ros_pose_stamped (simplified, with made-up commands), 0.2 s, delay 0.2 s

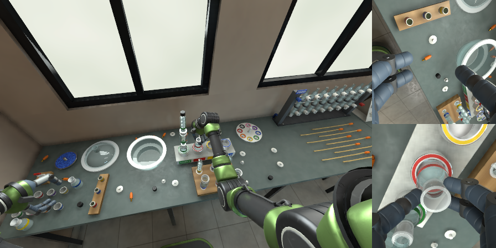R 654 -194 922, -5 -4 -100, -82 -58 6, 22, tips 0 -20 145, 12 19 146, -12 18 146. L 389 427 1110, 37 -17 -91, 83 -38 40, 48, tips 0 33 146, 12 -32 147, -12 -32 147. Base. Camera 112 -14 1691, 66 -12 -74, -18 -98 0
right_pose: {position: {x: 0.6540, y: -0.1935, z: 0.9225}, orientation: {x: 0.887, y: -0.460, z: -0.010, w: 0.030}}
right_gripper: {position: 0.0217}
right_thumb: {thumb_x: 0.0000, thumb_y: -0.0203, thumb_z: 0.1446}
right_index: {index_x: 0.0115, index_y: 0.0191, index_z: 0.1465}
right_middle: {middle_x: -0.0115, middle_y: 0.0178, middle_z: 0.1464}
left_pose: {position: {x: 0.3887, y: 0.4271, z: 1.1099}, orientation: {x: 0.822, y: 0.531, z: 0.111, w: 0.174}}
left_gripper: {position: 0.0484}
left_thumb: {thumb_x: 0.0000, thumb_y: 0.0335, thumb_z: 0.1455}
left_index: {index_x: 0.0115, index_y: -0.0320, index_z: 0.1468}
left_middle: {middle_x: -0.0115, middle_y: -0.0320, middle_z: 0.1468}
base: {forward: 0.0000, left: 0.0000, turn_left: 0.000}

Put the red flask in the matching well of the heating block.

right_pose: {position: {x: 0.6538, y: -0.1940, z: 0.8984}, orientation: {x: 0.888, y: -0.460, z: -0.009, w: 0.032}}
right_gripper: {position: 0.0072}
right_thumb: {thumb_x: 0.0000, thumb_y: -0.0004, thumb_z: 0.1366}
right_index: {index_x: 0.0115, index_y: 0.0015, index_z: 0.1397}
right_middle: {middle_x: -0.0115, middle_y: 0.0013, middle_z: 0.1405}
left_pose: {position: {x: 0.3888, y: 0.4273, z: 1.1098}, orientation: {x: 0.822, y: 0.531, z: 0.111, w: 0.173}}
left_gripper: {position: 0.0486}
left_thumb: {thumb_x: 0.0000, thumb_y: 0.0334, thumb_z: 0.1451}
left_index: {index_x: 0.0115, index_y: -0.0319, index_z: 0.1465}
left_middle: {middle_x: -0.0115, middle_y: -0.0319, middle_z: 0.1465}
base: {forward: 0.0002, left: 0.0002, turn_left: 0.000}
